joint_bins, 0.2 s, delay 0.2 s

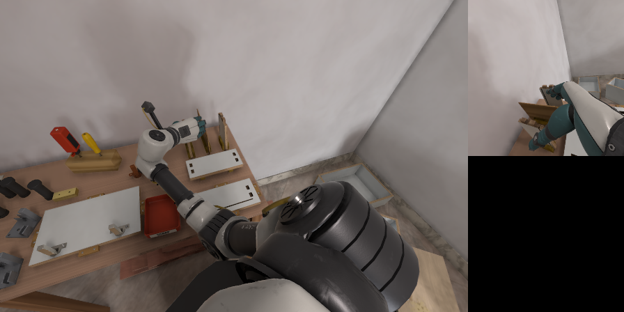R joints 26 0 79 -62 -79 133, 571 -389 243, 72 -42 -55, -46 -89 7, 96, tips 15 -12 123, 21 106 124, 4 106 125, -13 107 122, -28 104 102. Torso joints 422. Base. Head -49 48. Camera 46 -63 723, 44 -50 -75, -75 -66 0

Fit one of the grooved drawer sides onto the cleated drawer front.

128 128 129 128 128 128 255 128 128 128 128 128 128 128 128 128 128 128 128 128 128 128 128 128 128 128 128 128
